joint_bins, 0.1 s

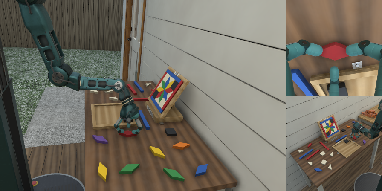R joints 15 9 80 -25 -57 -139, 469 -144 847, 0 -1 -100, -67 74 -1, 47, tips 0 -32 136, 27 16 136, -28 16 137. Torso joints 812. Base. Camera 226 -930 1431, 33 85 -42, 94 -32 9

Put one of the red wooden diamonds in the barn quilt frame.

128 129 124 127 131 130 81 128 128 128 128 128 128 128 128 128 128 128 128 128
